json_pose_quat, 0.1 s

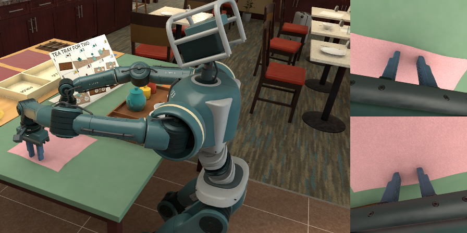R 594 27 14, 0 0 -100, 100 -3 1, 33. L 596 232 15, 0 -1 -100, 100 -3 0, 34. Base. Camera -221 1007 810, 29 -82 -49, -93 -37 8
{"right": {"position": [0.594, 0.027, 0.014], "rotation": [0.003, 0.718, 0.696, 0.001], "gripper": 0.033}, "left": {"position": [0.596, 0.232, 0.015], "rotation": [0.003, 0.719, 0.695, -0.004], "gripper": 0.034}, "base": [0.000, 0.000, 0.000]}

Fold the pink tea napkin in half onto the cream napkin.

{"right": {"position": [0.594, 0.027, 0.011]}, "left": {"position": [0.596, 0.232, 0.012]}}
